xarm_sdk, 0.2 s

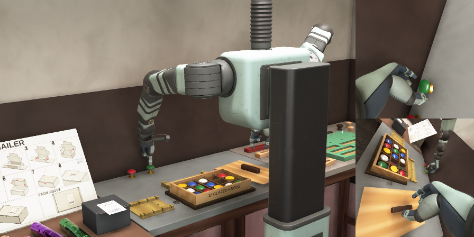R 324 -268 911, -1 0 -100, 62 79 0, 23, tips 13 14 105, 13 64 105, 6 37 62, -8 34 56. L 644 56 832, -1 0 -100, -86 50 0, 29, tips 12 -10 105, 13 -68 105, 5 -36 62, -8 -34 55. Base. Camera -992 1035 1451, 80 -55 -22, -57 -82 -3
right.set_servo_cartesian([324.4, -268.0, 911.2, -179.8, -0.3, 141.8])
right.set_gripper_position(246)
right.move_thumb(12.9, 14.3, 105.0)
right.move_index(12.6, 64.0, 105.4)
right.move_middle(5.5, 36.6, 61.9)
right.move_ring(-8.0, 33.7, 55.7)
left.set_servo_cartesian([644.5, 55.5, 832.3, 179.8, -0.3, -120.2])
left.set_gripper_position(308)
left.move_thumb(12.4, -10.5, 104.8)
left.move_index(12.9, -68.3, 105.2)
left.move_middle(5.3, -36.3, 62.4)
left.move_ring(-8.0, -33.5, 55.0)
base.move(0.0, 0.0, 0.0)

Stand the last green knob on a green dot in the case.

right.set_servo_cartesian([324.9, -267.6, 911.3, -179.8, -0.3, 141.8])
right.move_thumb(13.0, 14.5, 105.0)
right.move_middle(5.5, 36.6, 62.0)
right.move_ring(-8.0, 33.7, 55.4)
left.set_servo_cartesian([646.8, 56.5, 815.5, 179.3, -0.5, -120.1])
left.set_gripper_position(312)
left.move_thumb(12.6, -10.2, 104.8)
left.move_index(12.9, -68.5, 105.2)
left.move_middle(5.3, -36.4, 61.9)
left.move_ring(-8.0, -33.5, 55.1)
base.move(-0.1, 0.1, 0.0)
